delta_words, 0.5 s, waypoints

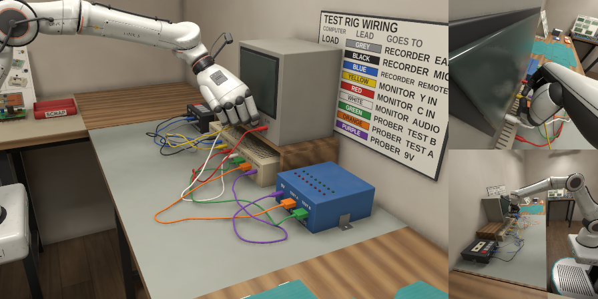R 69 373 1021, 38 90 20, 44 1 -90, 0, tips 24 54 154, 26 79 157, 9 64 89, -15 62 79, -32 60 72. Base. Camera 519, 0 40 92, 100 0 0

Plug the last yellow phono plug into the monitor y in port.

R right 1 up 3 away 1 tipaway 0t500496500i500503500m500501500r500500500l501500499 B500500500
